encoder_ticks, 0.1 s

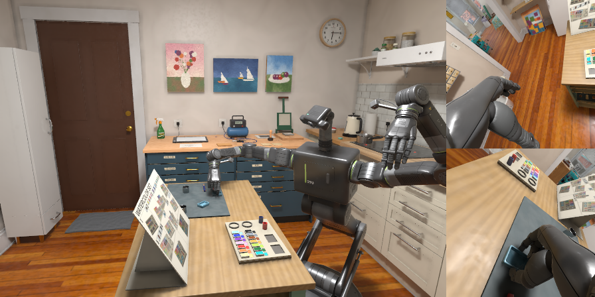R joints 116 111 -102 106 115 -71 -54, 331 -493 25, 0 0 -100, 70 71 0, 20, tips 15 22 124, 15 71 125, 7 44 73, -10 40 65, -21 39 59. L joints 139 60 -65 95 93 -115 35, 413 341 398, 0 0 -100, -100 0 0, 96, tips 15 12 123, 21 -106 124, 4 -106 125, -13 -107 122, -28 -104 102. Torso joints 164. Base. Camera 1378 493 632, -72 -65 -23, -67 74 0
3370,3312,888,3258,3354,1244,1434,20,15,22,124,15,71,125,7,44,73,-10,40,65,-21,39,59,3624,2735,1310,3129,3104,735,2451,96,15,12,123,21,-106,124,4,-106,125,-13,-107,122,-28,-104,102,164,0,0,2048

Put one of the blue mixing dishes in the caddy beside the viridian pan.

3370,3308,926,3277,3347,1229,1489,5,16,36,121,17,57,122,7,44,70,-10,40,62,-20,39,56,3624,2735,1310,3129,3104,735,2451,96,15,12,123,21,-106,124,4,-106,125,-13,-107,122,-28,-104,102,165,0,0,2048
